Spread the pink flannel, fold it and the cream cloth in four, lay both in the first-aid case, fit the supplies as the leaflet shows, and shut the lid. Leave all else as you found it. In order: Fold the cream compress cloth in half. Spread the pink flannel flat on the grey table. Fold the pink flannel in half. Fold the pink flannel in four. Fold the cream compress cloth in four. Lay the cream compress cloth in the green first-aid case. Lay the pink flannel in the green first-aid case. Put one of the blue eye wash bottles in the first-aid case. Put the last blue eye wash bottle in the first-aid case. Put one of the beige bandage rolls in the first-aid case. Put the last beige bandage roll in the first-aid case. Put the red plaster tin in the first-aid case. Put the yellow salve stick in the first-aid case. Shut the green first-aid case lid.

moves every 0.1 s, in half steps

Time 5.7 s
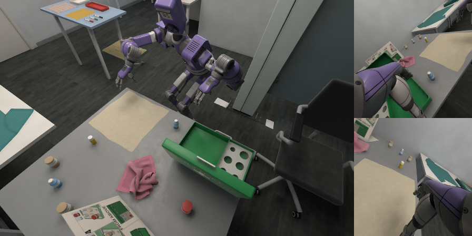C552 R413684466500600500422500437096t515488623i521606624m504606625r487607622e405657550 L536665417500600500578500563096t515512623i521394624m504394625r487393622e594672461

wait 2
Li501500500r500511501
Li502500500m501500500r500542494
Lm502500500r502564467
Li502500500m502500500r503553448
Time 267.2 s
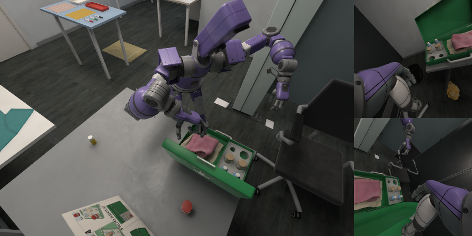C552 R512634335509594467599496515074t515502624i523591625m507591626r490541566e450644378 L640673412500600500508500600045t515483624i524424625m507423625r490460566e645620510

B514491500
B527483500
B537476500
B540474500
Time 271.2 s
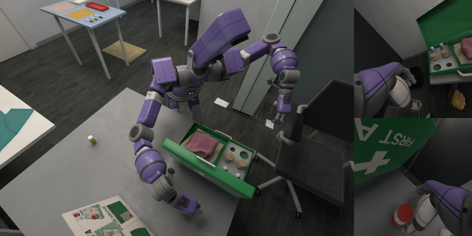C552 R510702283500600500593500463070t515503624i523589625m507589626r490541566e455667354 L633673389500600500507500600045t515483624i524424625m507423625r490460566e638620487

R506542501t500504500i500495500m500495500
R502540500t500504500i500495500m500495500
R500538500t500504500i500495500m500495500
R500532500t500504500i500495500m500495500
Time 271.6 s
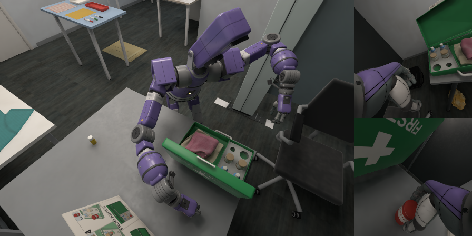C552 R511710283500600500593500463059t515508624i523582625m507582626r490541566e456670355 L633673389500600500507500600045t515483624i524424625m507423625r490460566e638620487

R500520500t500504500i500495500m500495500
Rt500504500i500495500m500494500
Rt500504500i500495500m500494499
Rt500504500i500495500m500494499
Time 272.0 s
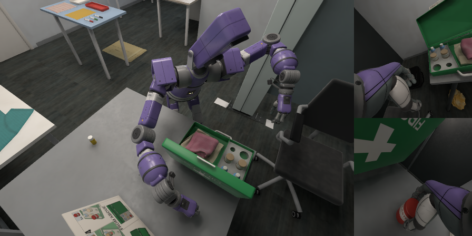C552 R511712283500600500593500463048t515512624i523577625m506576625r490541566e457671356 L633673389500600500507500600045t515483624i524424625m507423625r490460566e638620487

Rt500504500i500495500m500494500
Rt500505500i500495500
Rt500503500i500499500m500499500
Rt501511498i500497499m500497498r500500498
Rt501519497i499494498m500494497r500500497
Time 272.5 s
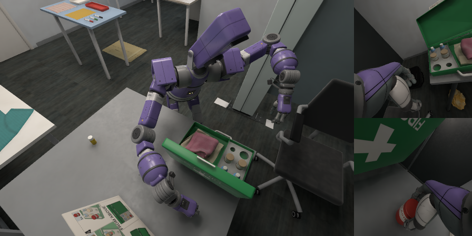C552 R511712283500600500593500463046t515513625i523574626m506573626r490541566e457671355 L633673389500600500507500600045t515483624i524424625m507423625r490460566e638620487

Rt501520497i499492498m499492497
R500496500t501519497i499489498m499490497r500500497
R500476500r500500497
R498454500
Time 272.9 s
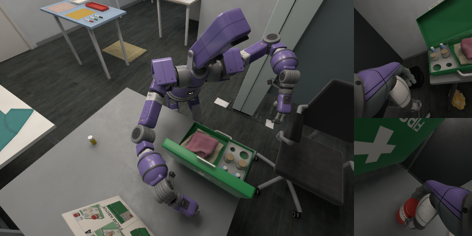C552 R511711283500600500593500463043t515516624i523574625m506573625r490541563e456671355 L633673389500600500507500600045t515483624i524424625m507423625r490460566e638620487

R493434505r500500497
R487418510500498500500
R484408516500496500500r500501497
R489400522500496500500
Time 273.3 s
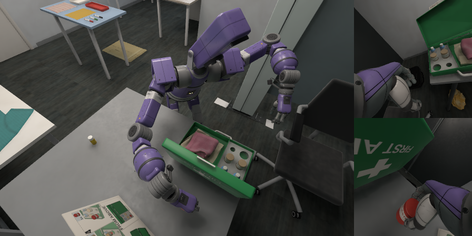C552 R509693285500600500593500464043t515515624i524574625m506573625r490541559e453665354 L633673389500600500507500600045t515483624i524424625m507423625r490460566e638620487

R499402524502496500500
R509402527502494500500r500501498
R519402526500494500500
R527404525500494500500e512452484
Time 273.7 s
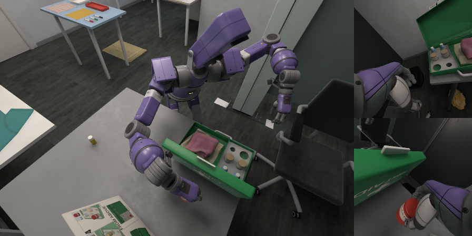C552 R510672291500600500595500467043t515515624i524574625m506573625r490542556e453657352 L633673389500600500507500600045t515483624i524424625m507423625r490460566e638620487

R531402524500494500500
R533404522500496500500
R533402518502496500500
R528402515502494500500
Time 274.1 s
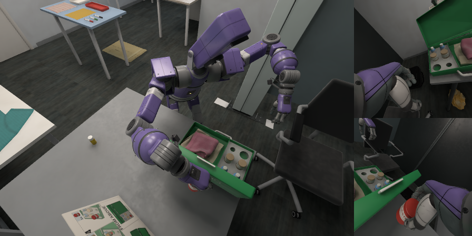C552 R516654295500600500596500470043t515515624i524574625m506573625r490542556e459645348 L633673389500600500507500600045t515483624i524424625m507423625r490460566e638620487

R519406508500494500500
R512408502500494500500
R504424498
R498446496500498500500
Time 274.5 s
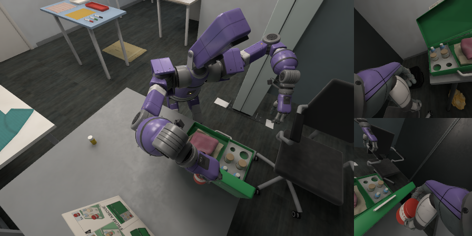C552 R520632297500600501597500475043t515515624i524574625m506573625r490542556e467631346 L633673389500600500507500600045t515483624i524424625m507423625r490460566e638620487

R498472496
hold
hold
hold
hold
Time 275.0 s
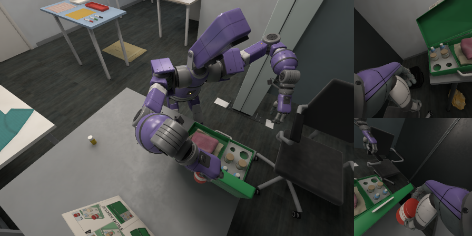C552 R520628296500600500597500475043t515515624i524574625m506573625r490542556e468628346 L633673389500600500507500600045t515483624i524424625m507423625r490460566e638620487

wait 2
B500502500
B499506500
B499512500
B499518500
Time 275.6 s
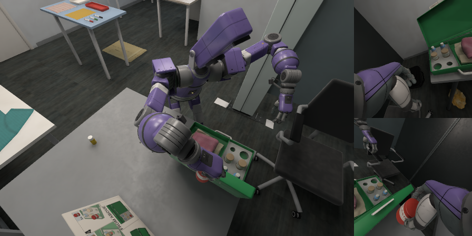C552 R522628297500600500597500475043t515515624i524574625m506573625r490542556e470628347 L636673390500600500507500600045t515483624i524424625m507423625r490460566e640620488

B498524501
B498529501
B498532501
B497534500
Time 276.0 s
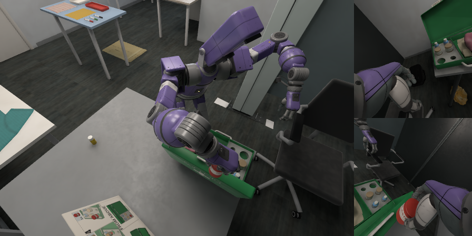C552 R535628302500600500597500475043t515515624i524574625m506573625r490542556e482628351 L648673395500600500507500600045t515483624i524424625m507423625r490460566e651620492

B497535500
B497535500
B498534501
B498531501
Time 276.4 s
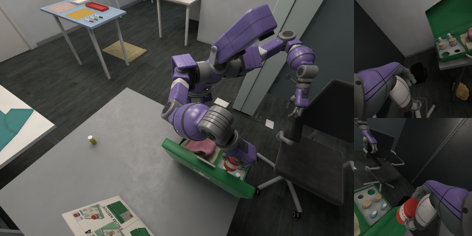C552 R550628307500600500597500476043t515515624i524574625m506573625r490542556e496628356 L662673400500600500507500600045t515483624i524424625m507423625r490460566e665620497

B498528501
B498523500
B498517500
B499512500
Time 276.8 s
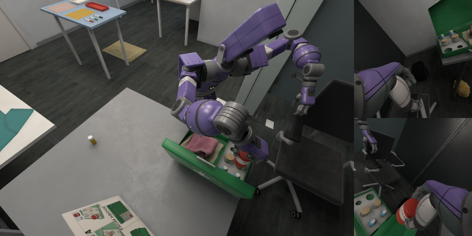C552 R558628310500600500597500476043t515515624i524574625m506573625r490542556e506628360 L671673404500600500507500600045t515483624i524424625m507423625r490460566e675620501

hold
hold
hold
hold
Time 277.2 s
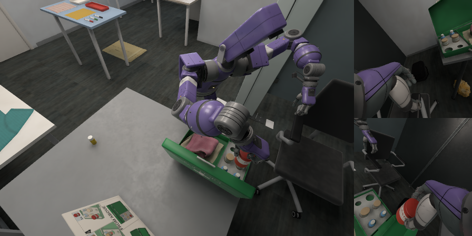C552 R558629310500600500597500476043t515515624i524574625m506573625r490542556e507628360 L671673404500600500507500600045t515483624i524424625m507423625r490460566e676620502

hold
hold
hold
hold
R509516511500496500500
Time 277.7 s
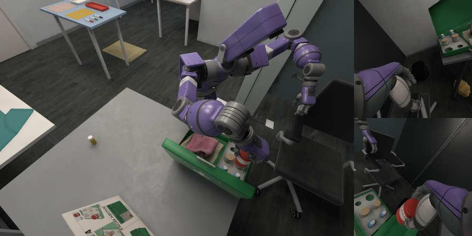C552 R559628310500600500597500476043t515515624i524574625m506573625r490542556e507628360 L671673404500600500507500600045t515483624i524424625m507423625r490460566e676620502

R521534524500490500500
R533552534500486500500
R540564543500484500500
R544572547500480500500
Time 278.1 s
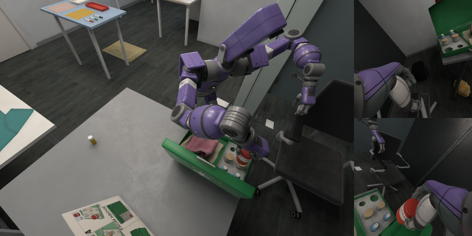C552 R565639317500600500599500485043t515515624i524574625m506573625r490542556e506638360 L672673404500600500507500600045t515483624i524424625m507423625r490460566e676620502

R546576549502480500500
R547574551502480500500
R547576553500480500500
R547576551500480500500
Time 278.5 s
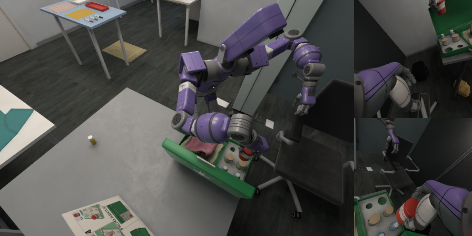C552 R575655328499600500600501500043t515515624i524574625m506573625r490542556e506652361 L672673404500600500507500600045t515483624i524424625m507423625r490460566e676620502

R546574549502480498500
R546576549502478498500
R547576551500478500500
R546574549500480500500e516540512
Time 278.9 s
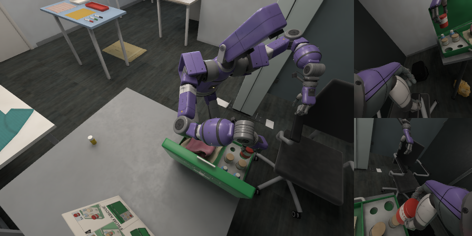C552 R585671338500600500599500515043t515515624i524574625m506573625r490542556e509663363 L672673404500600500507500600045t515483624i524424625m507423625r490460566e676620502

R549574550500480500500t500519497m501491498r500501500e518538512
R544572547500482500500
R542568545500482500500
R533552536500486500500
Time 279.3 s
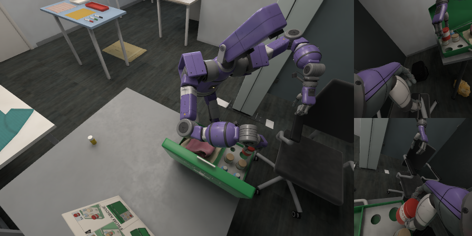C552 R594685348500600500596500527043t514515624i524574625m507573625r490543556e514671366 L672673404500600500507500600045t515483624i524424625m507423625r490460566e676620502

R524538527500490500500
R512520513
hold
R500500500t503519497i498490498
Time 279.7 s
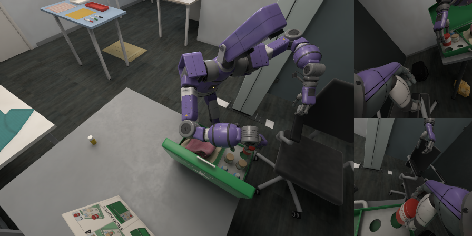C552 R598692352500600500594500533043t514515624i524574625m507573625r490543556e515674367 L672673404500600500507500600045t515483624i524424625m507423625r490460566e676620502

hold
hold
R500500500500498500500
hold
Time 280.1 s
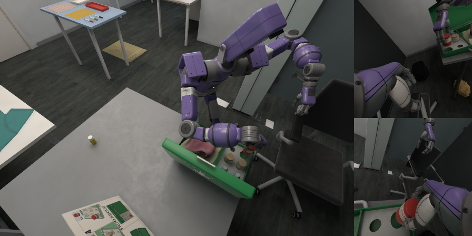C552 R598692352500600500594500534043t515515624i523574625m507573625r490543556e515674367 L672673404500600500507500600045t515483624i524424625m507423625r490460566e676620502

R500498500
hold
hold
R502524498
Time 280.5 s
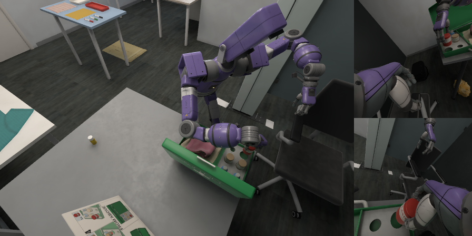C552 R598692352500600500594500534043t515515624i523574625m507573625r490543556e516674367 L672673404500600500507500600045t515483624i524424625m507423625r490460566e676620502

R504546498
R502552498
R502546500
R500542500
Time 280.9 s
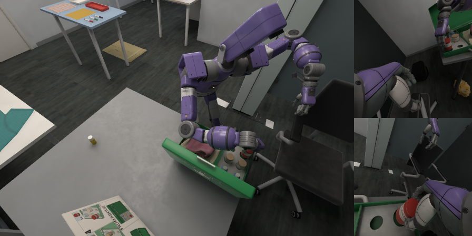C552 R599702352500600500594500534043t515515624i523574625m507573625r490543556e515678370 L672673404500600500507500600045t515483624i524424625m507423625r490460566e676620502

R500540500
R500536500
R500532500
R500518500
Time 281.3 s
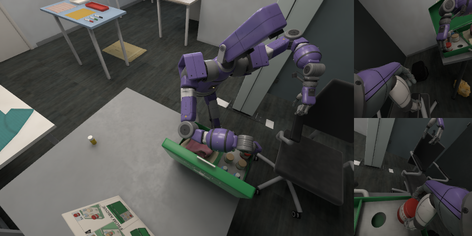C552 R599710352500600500594500534043t515515624i523574625m507573625r490543556e514682372 L672673404500600500507500600045t515483624i524424625m507423625r490460566e676620502

hold
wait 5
Rt501510499i499495500m500495499 Lt500503500i500496500m500497500
Rt500499500i500499500m500499500
Ri500501500m500501500
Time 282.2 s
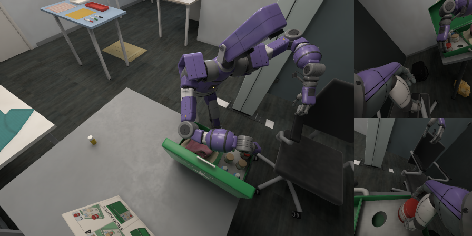C552 R599711352500600500594500534044t515515624i523574625m507573625r490543556e514682372 L672673404500600500507500600048t515485624i524422625m507422625r490460566e676620502

Rt500499500i500502500m500502500
Rt500499500i500503500m500503500
Rt500498500i500503500m500503500
Rt500494500i500507500m500509500r500498504
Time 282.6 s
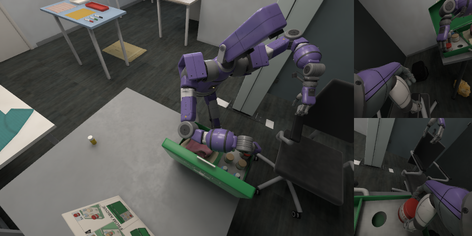C552 R599711352500600500594500534050t515512624i523578625m507576625r490543556e514682372 L672673404500600500507500600051t515486624i524420625m507420625r490460566e676620502

Rt500497500r500499505
Ri500505500r500499505
Rt500501500m499503500r500499505
Rm499503500r500499505
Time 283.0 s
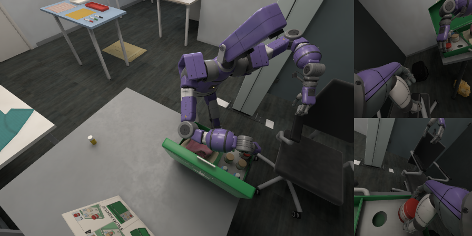C552 R599711352500600500594500534059t515509624i523583625m507582625r490541563e514682372 L672673404500600500507500600051t515486624i524420625m507420625r490460566e676620502

Rr500499504
hold
Rm499503500
R502486500
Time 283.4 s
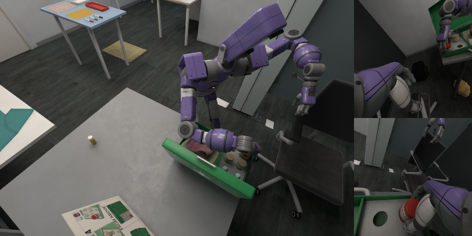C552 R599711352500600500594500534059t515509624i523583625m506584625r490541566e514682372 L672673404500600500507500600051t515486624i524420625m507420625r490460566e676620502

R502460500
R494436501500502500500m500501500
R482424502500504500500m501499500
R455430508500510500500
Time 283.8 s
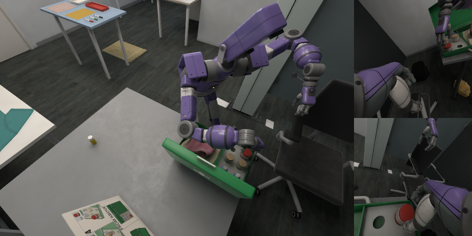C552 R597697352500600499595500532060t515510624i523583625m506585625r490541566e514678369 L672673404500600500507500600051t515486624i524420625m507420625r490460566e676620502

R421452514502518500500
R397468517502522500500m500499500
R389476518500524500500
R392478520500524500500
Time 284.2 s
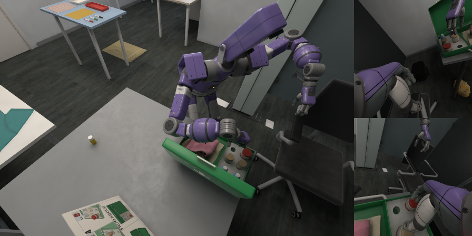C552 R575690356501600499599499516059t515510624i523583625m506584625r490541566e495677373 L672673404500600500507500600051t515486624i524420625m507420625r490460566e676620502

R390476520502524502500e386480541
R390476520502524502500
R392476520502524502500
R390476520502524500500
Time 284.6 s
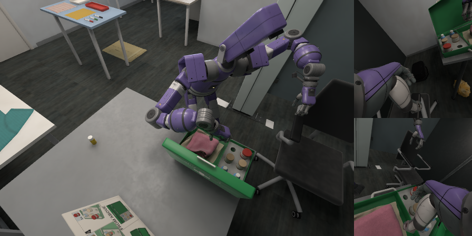C552 R554685360500600500600500499059t515510624i523583625m506584625r490541566e471671383 L672673404500600500507500600051t515486624i524420625m507420625r490460566e676620502

R391476518502524500500
R407480516500520502500
R439486512500512502500
R458492505500508500500
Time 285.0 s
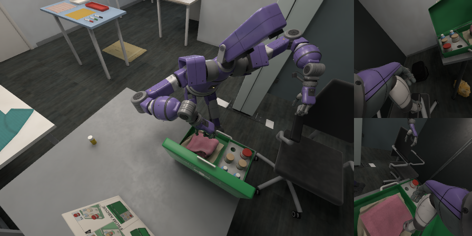C552 R535680364500600499599500485059t515510624i523583625m506584625r490541566e451658400 L671673404500600500507500600051t515486624i524420625m507420625r490460566e676620502

R464494505502508500500e463444545
R465492506502508500500e469440544
R469492506500506500500e482470535
R461490507500508500500e490532535
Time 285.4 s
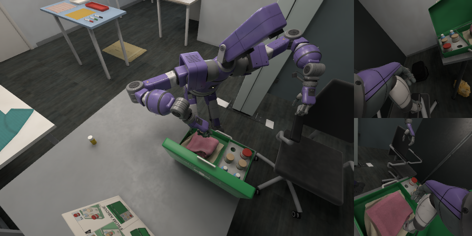C552 R527679365501600500598499480059t515510624i523583625m506584625r490541566e445647409 L672673404500600500507500600051t515486624i524420625m507420625r490460566e676620502

R431484511500514500500e506600544
R409480516500520502500e512612551
R419484514500518502500e510572545
R445490509500514502500
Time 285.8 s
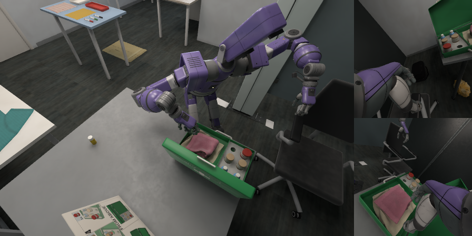C552 R511675368501600499595499468059t515510624i523583625m506584625r490541566e447667418 L671673404500600500507500600051t515486624i524420625m507420625r490460566e676620502

R472494504
R492498501
hold
hold
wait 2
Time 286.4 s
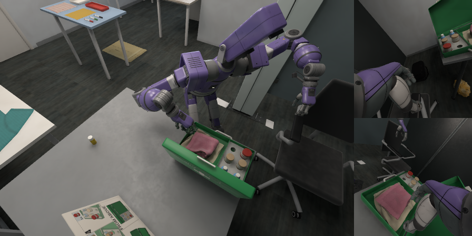C552 R509675368500600500594500466059t515510624i523583625m506584625r490541566e447669420 L672673404500600500507500600051t515486624i524420625m507420625r490460566e676620502

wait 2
B499498497
B498494492
B497490487
B496487483
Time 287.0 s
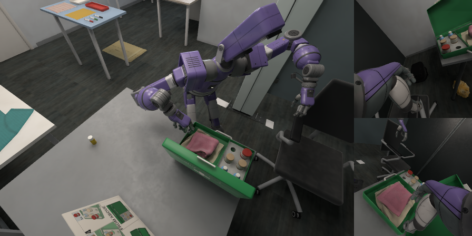C552 R504674369500600500593500464059t515510624i523583625m506584625r490541566e444669423 L668673401500600500509500600051t515486624i524420625m507420625r490460566e674620499

B495484478
B494482474
B493479470
B492476466
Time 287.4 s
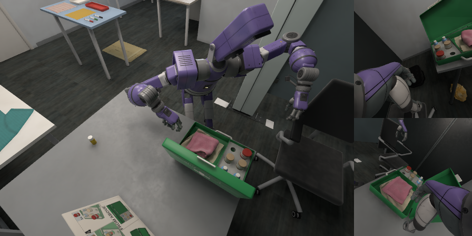C552 R489675374500600500590500457059t515510624i523583625m506584625r490541566e432669432 L654673394500600500516500599051t515486624i524420625m507420625r490460566e668620491

B491472461
B490470459
B489468456
B489466453
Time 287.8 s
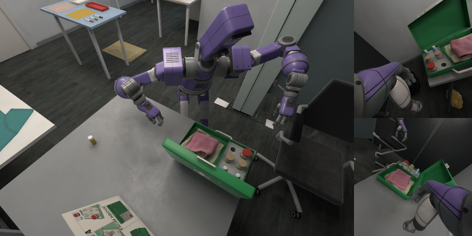C552 R464675384500600500584500446059t515510624i523583625m506584625r490541566e415669448 L631673383500600500528500596051t515486624i524420625m507420625r490460566e657620478

B488464450
B487464448
B486463447
B487462446
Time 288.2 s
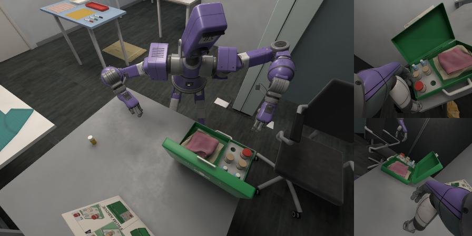C552 R436675401500600499575500434059t515510624i523583625m506584625r490541566e397669472 L600673375500600500543500590051t515486624i524420625m507420625r490460566e640620464

B487461445
B486460444
B486460445
B486462446
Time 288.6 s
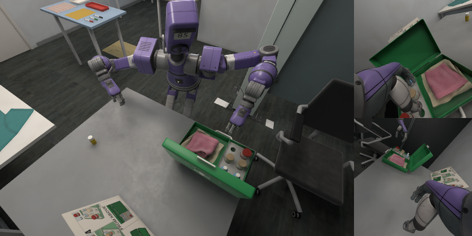C552 R408675424500600499563500422059t515510624i523583625m506584625r490541566e381669500 L566673371500600500557500582051t515486624i524420625m507420625r490460566e620620452

B487463448
B488464449
B488465451
B488466453
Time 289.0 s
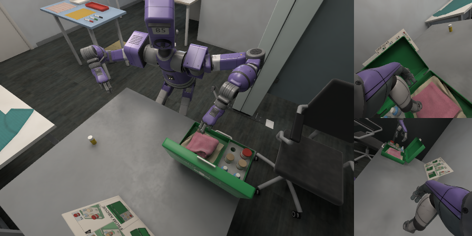C552 R386675449500600499550500414059t515510624i523583625m506584625r490541566e372669528 L533673372500600500569500572051t515486624i524420625m507420625r490460566e600620444

B489469456
B490470458
B491473462
B492475466
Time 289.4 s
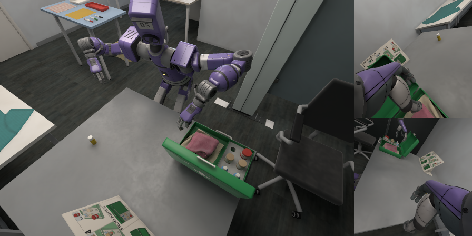C552 R371675472500600499539499408059t515510624i523583625m506584625r490541566e367669552 L508673377500600500578500563051t515486624i524420625m507420625r490460566e583620440

B493478469
B494481474
B495485478
B496488483
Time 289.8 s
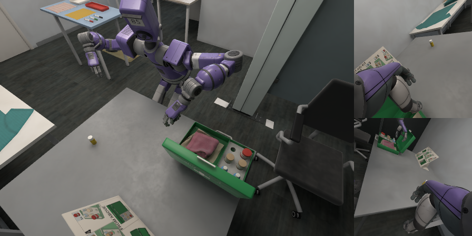C552 R362675487500600499531499405059t515510624i523583625m506584625r490541566e365669568 L491673382500600500583500556051t515486624i524420625m507420625r490460566e571620439

B497491487
B498494492
hold
hold
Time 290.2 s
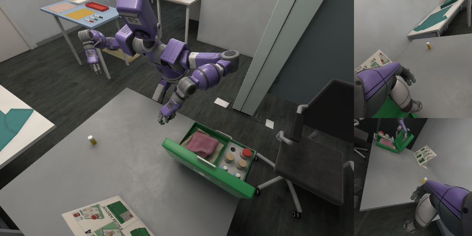C552 R360675493500600499529500404059t515510624i523583625m506584625r490541566e365669573 L486673384500600500584500554051t515486624i524420625m507420625r490460566e567620439

hold
L473506497
L445512497
L417520494
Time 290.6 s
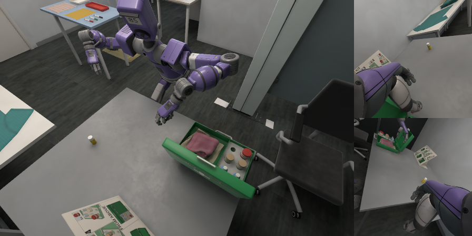C552 R360674493500600500529500404059t515510624i523583625m506584625r490541566e365669573 L481675383500600500584500554051t515486624i524420625m507420625r490460566e566623433

L402522492500502500500
L392524491
L388524490
L388522490e398602414
